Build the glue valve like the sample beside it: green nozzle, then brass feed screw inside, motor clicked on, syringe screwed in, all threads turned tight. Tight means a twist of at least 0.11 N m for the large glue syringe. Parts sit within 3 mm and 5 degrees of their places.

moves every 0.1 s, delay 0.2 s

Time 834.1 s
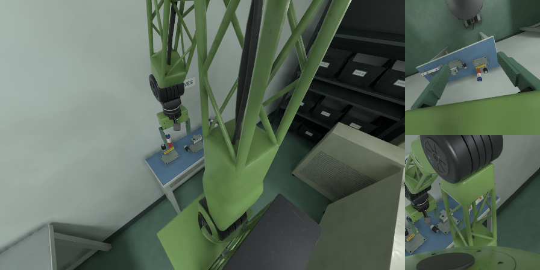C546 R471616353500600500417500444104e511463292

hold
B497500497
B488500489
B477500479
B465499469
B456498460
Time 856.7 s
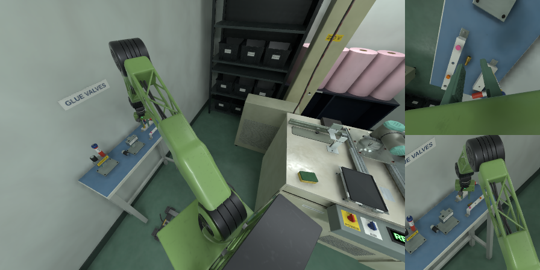C546 R381699459498600497402498480032e427546400

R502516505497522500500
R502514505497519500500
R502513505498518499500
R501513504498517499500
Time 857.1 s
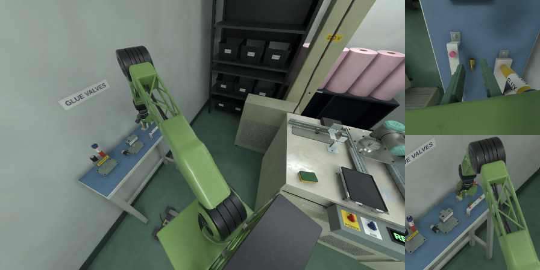C546 R382707461496600492402498520032e427554406

R501512503498515500500
R501507503499510500500
hold
hold
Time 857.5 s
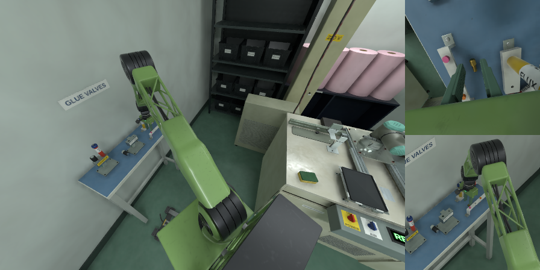C546 R383712463495599490410500543032e427559409

hold
hold
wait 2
R501500499
hold
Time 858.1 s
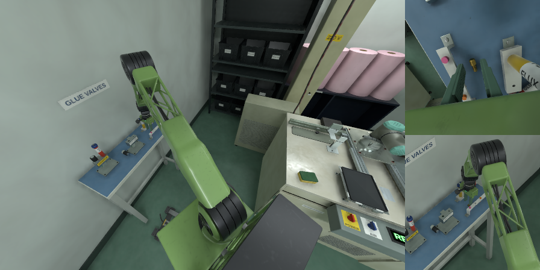C546 R382712463495599490410500544032e427559410

hold
hold
R500505500499498499494
R500511500499497497500
R499516499499497497500
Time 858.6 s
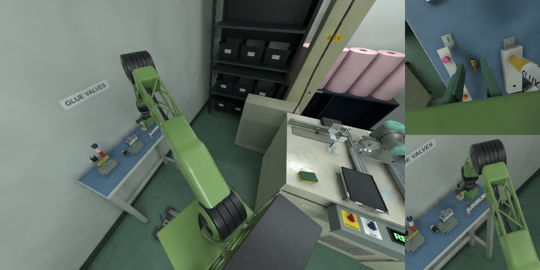C546 R383712463495599490410500544032e427559410

R499515498499497497500
R500513499
R501511499
R501508499
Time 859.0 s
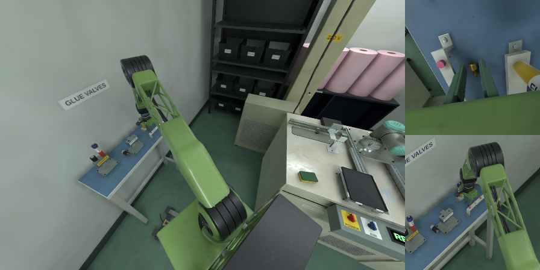C546 R382718462500599488408505540026e424565411

R500505499
hold
hold
R500500500500500500484
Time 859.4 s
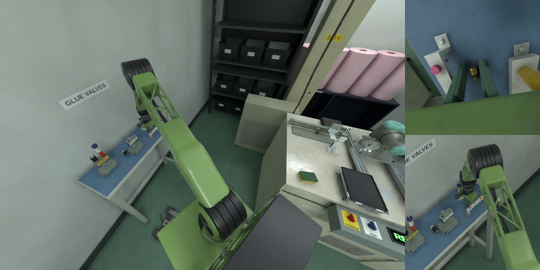C546 R383722462500599488408505540026e423568412

R500500500
hold
hold
hold
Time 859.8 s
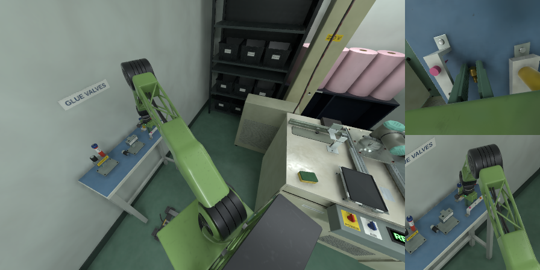C546 R382722462500599488408505540015e423568412

R500500501500500500496
hold
hold
hold
R500491499
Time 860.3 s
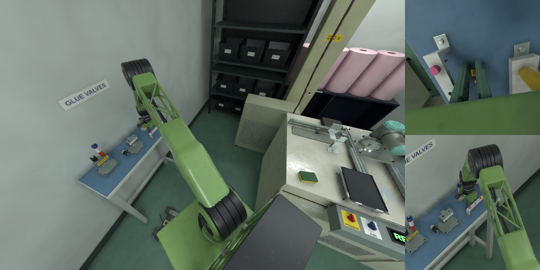C546 R382722462500599488408505540014e423568412

R500482499499500500500
R500476498499501501500
R498474496497502501500
R494467487492504504500
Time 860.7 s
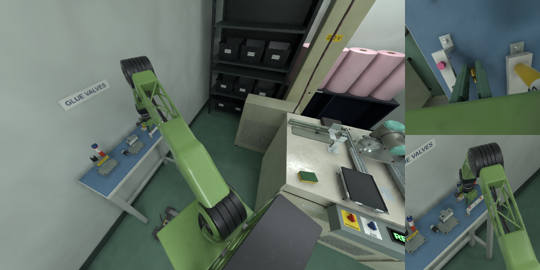C546 R382717462500599488408505540014e424565411

R490461477487506507500
R487459468481507511500
R483458462476509515500
R481459459474510519500
